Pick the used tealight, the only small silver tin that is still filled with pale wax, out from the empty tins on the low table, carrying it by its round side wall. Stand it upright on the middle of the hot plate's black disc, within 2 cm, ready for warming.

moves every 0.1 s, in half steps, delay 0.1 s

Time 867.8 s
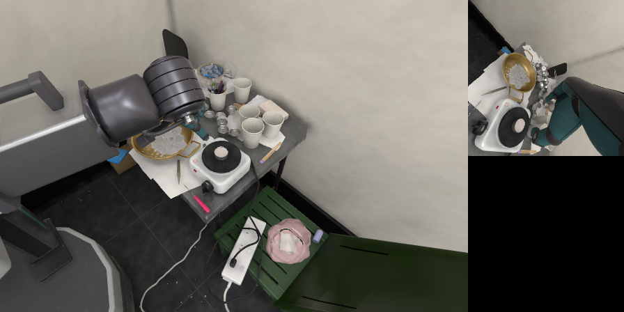C551 R482600351534592520448501585036t515510622i515585623m507536587r492531578l482532570e460555308

hold
R500498498
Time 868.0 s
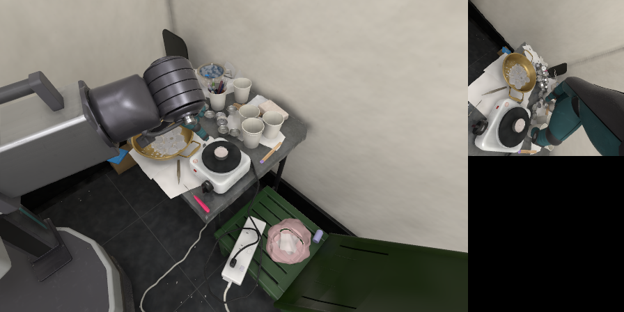C551 R482600351534592520448500585036t515510622i515585623m507536587r492531578l482532570e460555308

hold
hold
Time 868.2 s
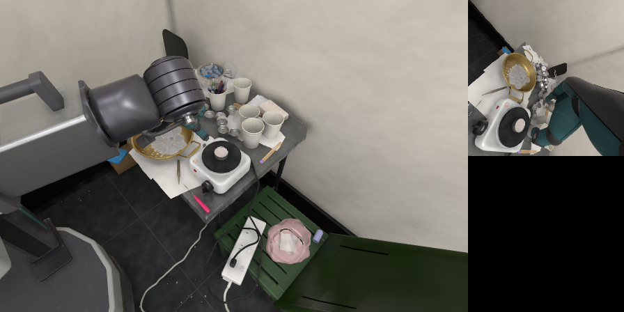C551 R482600351534592520448500585036t515510622i515585623m507536587r492531578l482532570e460555308

done
